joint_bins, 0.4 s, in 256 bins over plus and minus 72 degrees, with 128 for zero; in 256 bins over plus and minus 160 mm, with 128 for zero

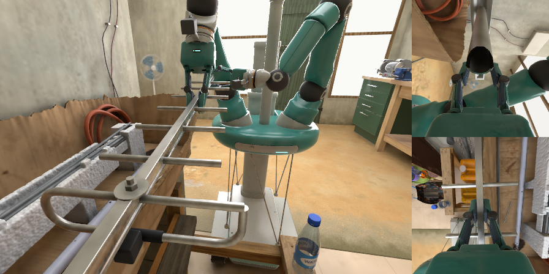R joints -8 26 79 -27 53 13, 621 -217 1024, 44 1 -90, 4 -100 1, 11. L joints -38 35 125 107 64 -63, 284 -233 1054, -22 -97 1, 5 0 100, 45. Torso joints 462. Camera 1027 -123 1117, -91 -16 -37, -17 98 -1

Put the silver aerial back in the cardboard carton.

128 128 125 129 131 126 0 139 122 133 117 131 129 119 128
